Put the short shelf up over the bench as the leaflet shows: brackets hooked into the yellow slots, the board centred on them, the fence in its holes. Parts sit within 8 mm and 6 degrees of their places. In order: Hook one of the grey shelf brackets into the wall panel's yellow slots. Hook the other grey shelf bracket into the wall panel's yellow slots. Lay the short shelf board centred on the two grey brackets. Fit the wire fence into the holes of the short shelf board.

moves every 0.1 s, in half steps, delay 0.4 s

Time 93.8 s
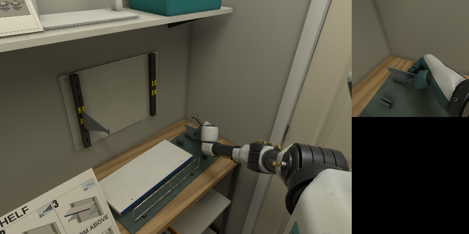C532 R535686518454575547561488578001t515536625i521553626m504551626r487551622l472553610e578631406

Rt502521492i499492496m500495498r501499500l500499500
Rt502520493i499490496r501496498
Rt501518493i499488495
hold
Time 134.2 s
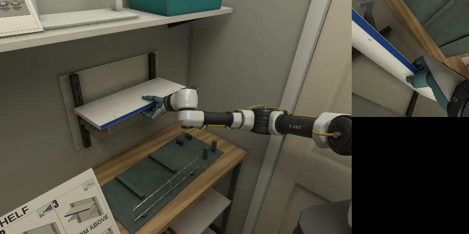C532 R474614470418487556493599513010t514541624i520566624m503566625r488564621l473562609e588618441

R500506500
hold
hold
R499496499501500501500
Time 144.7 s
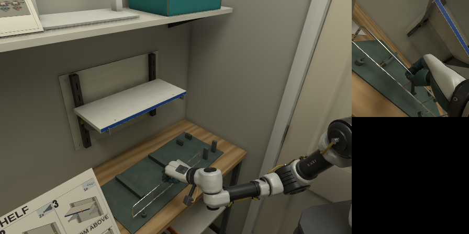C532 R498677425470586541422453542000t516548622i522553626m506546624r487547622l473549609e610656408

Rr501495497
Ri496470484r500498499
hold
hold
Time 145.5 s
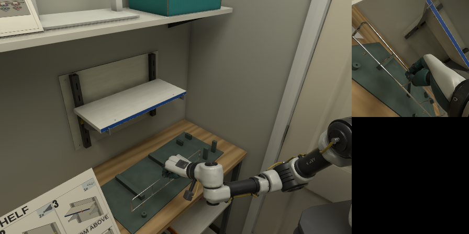C532 R498673425470586541422453542000t516548622i522553626m506546624r488544621l473548609e610655409

Rr500499500
Ri496469483
hold
hold
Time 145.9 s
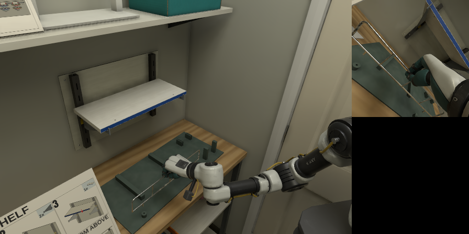C532 R498673425470586541422453542000t516548622i522553626m506546624r488544621l473548609e610655409

R496480504
R489460512501502499500
R482436522r500499499
R478420530503504497500
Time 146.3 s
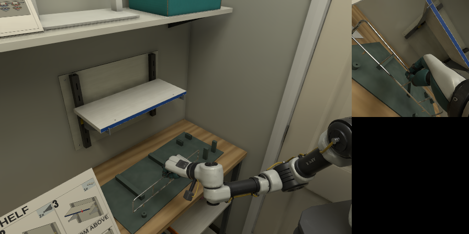C532 R498673425470586541422453542000t516548622i522553626m506546624r488545621l473548609e610655409

R474408534
R474404534503504497500
R474404534
R475404535501504499500
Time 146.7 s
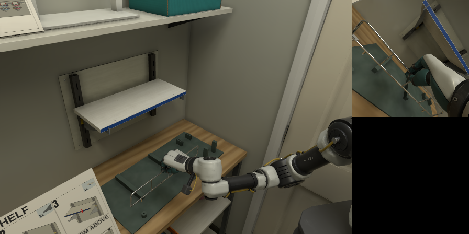C532 R496664429471586542423453542000t516548622i522553626m506546624r488545621l473547609e604651416

R475404535503504497500
R474404534503504497500
R475402533
R478402530503504500500
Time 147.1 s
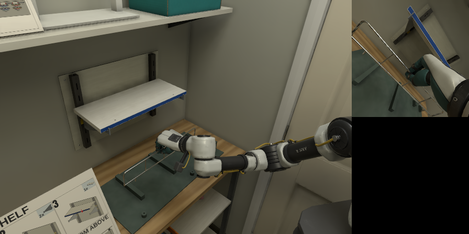C532 R490646437473586544423454543000t516548622i522553626m506546624r488545621l473548609e594641426

R483404526
R486406523501502499500r501500500
R489406521
R492406518
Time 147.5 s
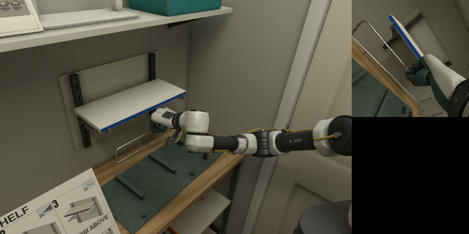C532 R485626444475586545423454545000t516548622i522553626m506546624r488545621l473548609e584631430

R489416518
R485428522
R476456527
R470480529
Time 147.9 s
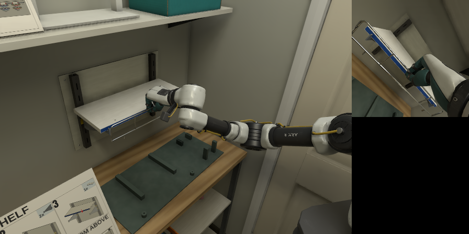C532 R482608450476586546423454545000t516548622i522553626m506546624r488546621l473548609e574624429

R469498528r499499500
R476504524
R486508515
R494506505
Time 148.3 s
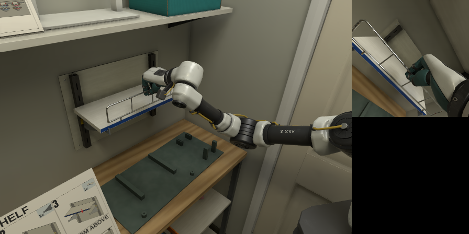C532 R478597454476586546423454545000t516548622i522553626m506546624r488546621l473548609e567621426

R500502500
hold
Ri496468482
hold
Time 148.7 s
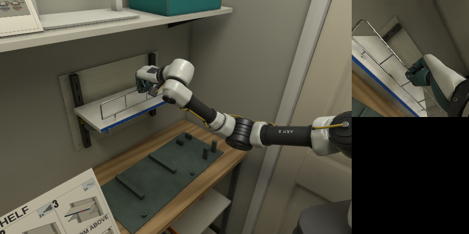C532 R473598460477586546423455545000t516548622i522553626m506546624r487546622l473548609e563620423

hold
hold
hold
R506494498
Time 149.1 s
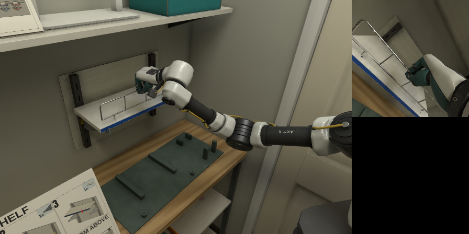C532 R472599460476585546424454545000t516548622i522553626m506546624r487546622l473548609e563620423

hold
hold
R503494497
hold
hold
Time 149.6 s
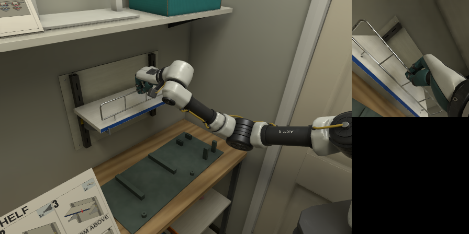C532 R473599460476585546424454545000t516548622i522553626m506546624r487546622l473548609e564620424

R503500497500502500500
R503502497501504499500
R503506500
R503504500
R504504499500502500500
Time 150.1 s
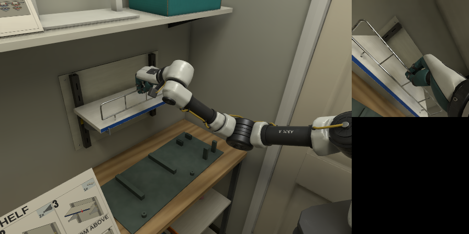C532 R473599460476585546424454545000t516548622i522553626m506546624r487546622l473548609e564620424

R503504497
Ri496468482
hold
Ri496469483r502496497
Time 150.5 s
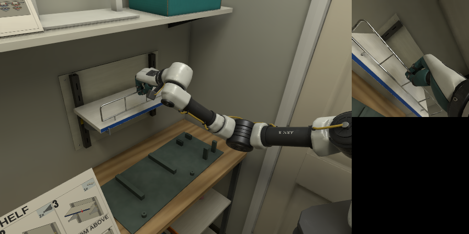C532 R473601460478585547424454546000t516548622i522553626m506546624r487546622l473548609e564621423

Rl501500500
Ri496468482r501497498
Rr500499500
Rr499500500
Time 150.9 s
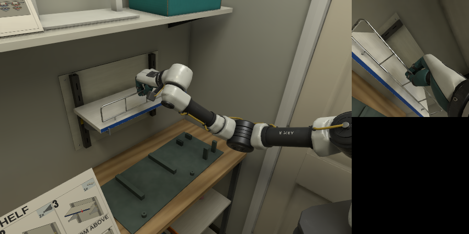C532 R473601460478585547424454547000t516548622i522553626m506546624r488545621l473548609e564622423

Rl501499499
hold
R503494497
R503488497501502501500
R503486497l501500500
R503488497500502500500
Rt506535477r501498499l499500500
Rl499500500
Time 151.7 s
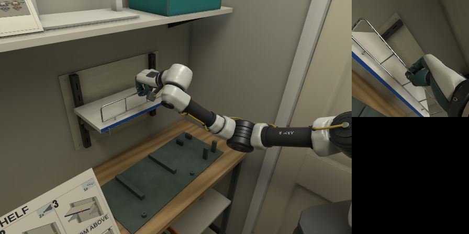C532 R473601460478585547424455547000t516548622i522553626m506546624r488544620l473548608e564622423

hold
Rr500499500
hold
hold
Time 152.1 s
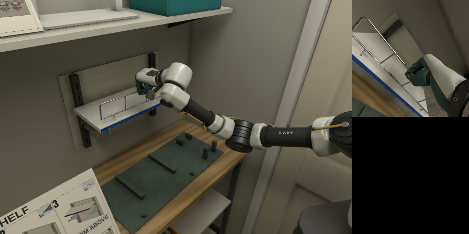C532 R473600460479585548425455548000t516548622i522553626m506546624r488544620l473548608e563621422

R504492496
R504490496501498499500
R506492495503496497500
R506494495504494499500
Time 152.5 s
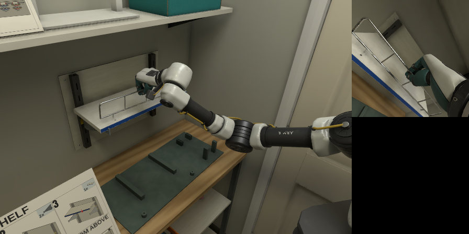C532 R473600460479585548425455548000t516548622i522553626m506546624r488544620l473548608e563621422

R506496495
R506496498501500499500
hold
hold
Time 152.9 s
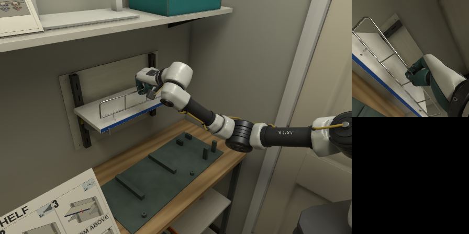C532 R473600460479585548424455546000t516548622i522553626m506546624r488543620l473548608e564621423

hold
hold
hold
R501492499501498499500
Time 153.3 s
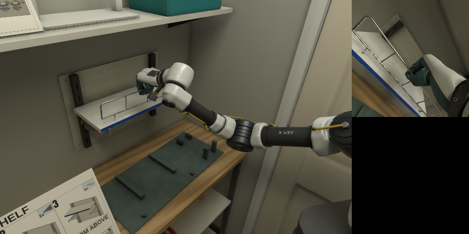C532 R474600460479585549423455545000t516548622i522553626m506546624r488543620l473548608e564621423

R500492500
R500494500503498497500
R500496500503498497500i496467481
hold
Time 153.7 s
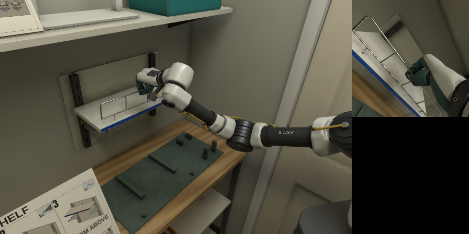C532 R474600460479585549423455545000t516548622i522553626m506546624r488543620l473548608e564621423

hold
R503496497
hold
Rr500500499
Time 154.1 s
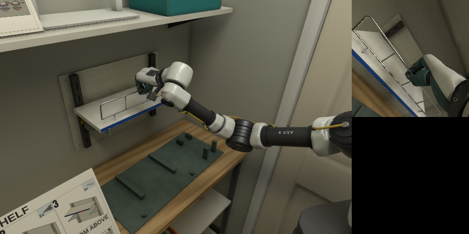C532 R473600461480584550421456543000t516548622i522553626m506546624r488543620l473548608e563621423

hold
hold
R503498497501500499500
R503502497
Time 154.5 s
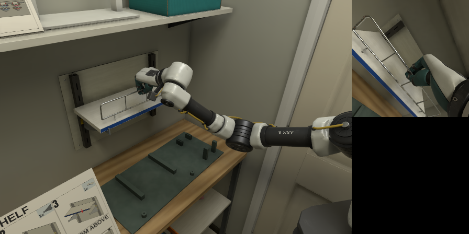C532 R473600461480584550421455543000t516548622i522553626m506546624r488543620l473548608e563621423

R503504497501500499500
R503502497
R503502497
R503502497
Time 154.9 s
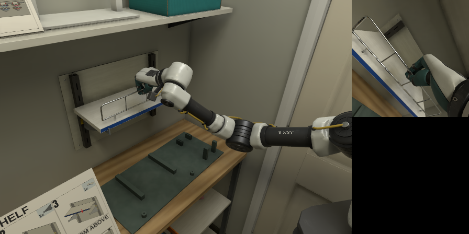C532 R473600461480584550421456543000t516548622i522553626m506546624r488544620l473548608e563621422

R503500497t507535477r500500501
hold
hold
Rr501497498
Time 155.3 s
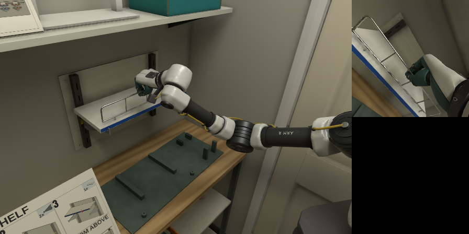C532 R473602461481584551421456543000t516548622i522553626m506546624r488544620l473548608e564622423

Rt507534478
Rt507535477r501499499
Rr500501500
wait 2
R506498495
R507500493t507534478r500498499
R510502494
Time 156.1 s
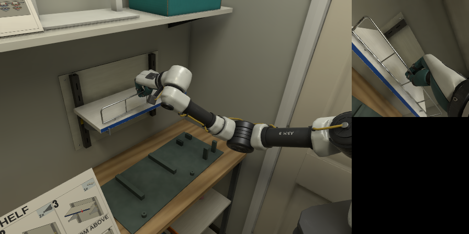C532 R473602461480584551421456543000t516548622i522553626m506546624r488544620l473548608e564622423

R510502494
R510502494t507535477i496466480r500500501
R510502494t507534478i496467481r501499500
Rr501500500
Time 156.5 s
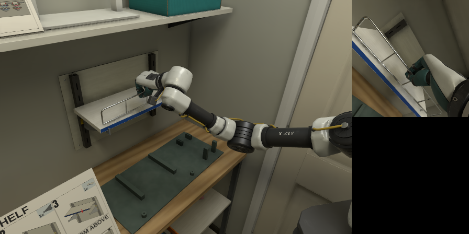C532 R474603460480584551421456543000t516548622i522553626m506546624r488543619l473548608e565623423

Rt507535477
hold
hold
hold
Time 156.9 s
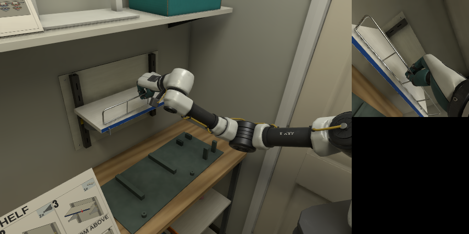C532 R475604459480584551421456543000t516548622i522553626m506546624r489543620l473548608e567623424

Rr499500500
R500498500
R497500503
R494500502t507534478r501498499
R494500502
R497498503t507535477r500499500
R500496500i496466480r500501500
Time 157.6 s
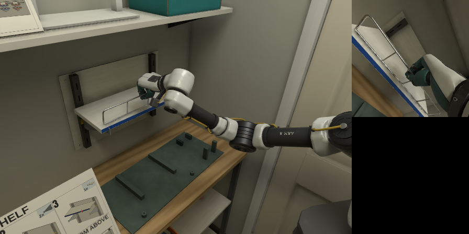C532 R475604459480584551421456543000t516548622i522553626m506546624r488543620l473548608e567623424

hold
hold
Rt507534478i496467481r500498499
Rr500499499
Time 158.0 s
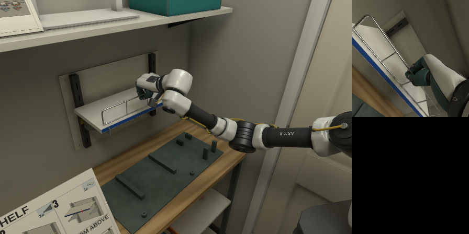C532 R473605461480584551421456543000t516548622i522553626m506546624r488543620l473548608e566623424

Rr500499499
Rt507535477i496466480r500500501
Rr500501501
Rt504519491i497482492m499495497
Rt500499500i500499500m500499500r500500499
Rt500498500i500502500m501502500r500502499l500502500
Rt500496500i498505500m501504500r500504499l499504500
Rt499490500i500508499m501513502r500512501l499514501
Rt498486501i499510499m500512501r499516502l500512501
Rt498486502i499507499m499510501l500511500
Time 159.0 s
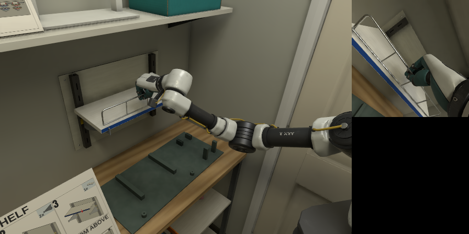C532 R473605461480584551421456543000t517547623i524553627m506546624r488544619l473548608e566623424

Rm498507500r499509501l501507500
Rt499496501i499500500r500505501
hold
R505490493t500490500i499508500m499510500r500510500l500510500
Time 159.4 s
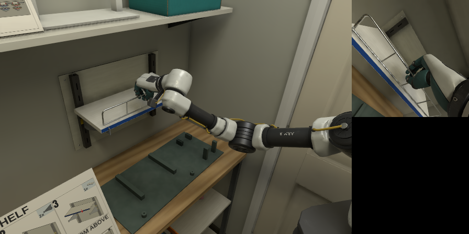C532 R473605460480584551421456543009t516536623i523563626m507558625r488557620l472561609e566623424

R506478486
R511462477t500492500
R516452467r500503500
R527452458
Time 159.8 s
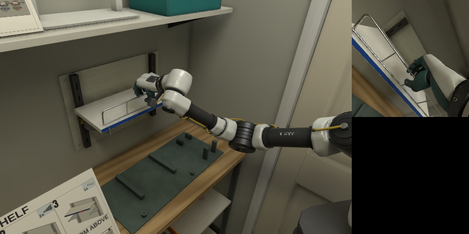C532 R473605460481584551421456543018t515530624i521564626m505563625r488564622l473566609e566623423

R541458450500502500500
R553466445
R559472443
R554480449
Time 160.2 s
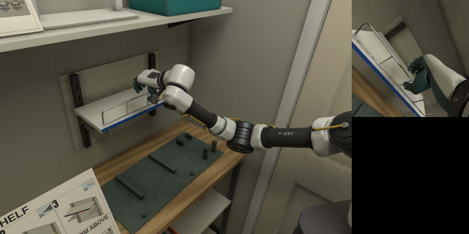C532 R476598456480584551421456543036t515521624i521572625m504572625r487573621l473575609e563622421

R541484461
R524490476
R511494488
hold
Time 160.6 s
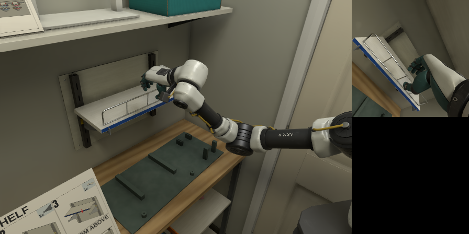C532 R486592445480584551422455543036t515521624i521572625m504572625r487573621l473575609e563624420

hold
hold
hold
hold
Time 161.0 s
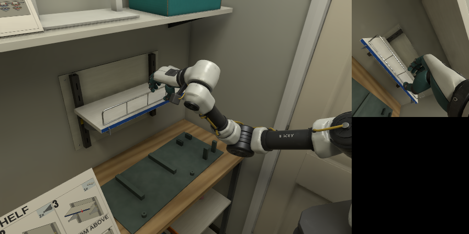C532 R490591441481584551422456543036t515521624i521572625m504572625r487573621l473575609e563625420

hold
hold
hold
hold
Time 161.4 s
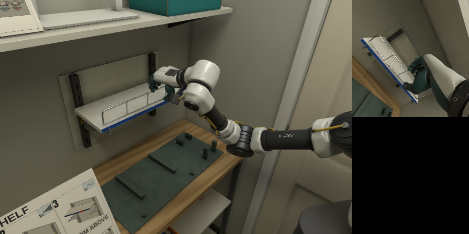C532 R490591441481584551421456543036t515521624i521572625m504572625r487573621l473575609e563625420

hold
hold
hold
hold
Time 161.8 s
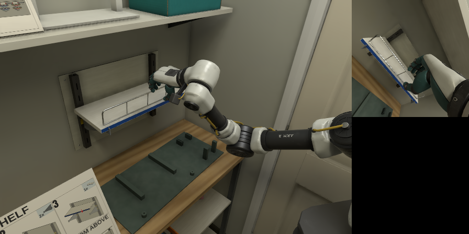C532 R490591441481584551421456543036t515521624i521572625m504572625r487573621l473575609e563625420

done
